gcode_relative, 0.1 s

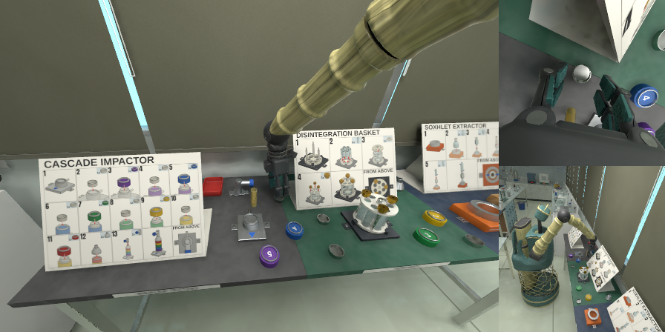R 671 -30 67, 4 -11 -99, -93 -36 0, 58. Base. Camera 140 12 472, 85 12 -51, 14 -99 0

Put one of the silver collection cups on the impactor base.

G91 G1 X0.9 Y-1.6 Z-11.7
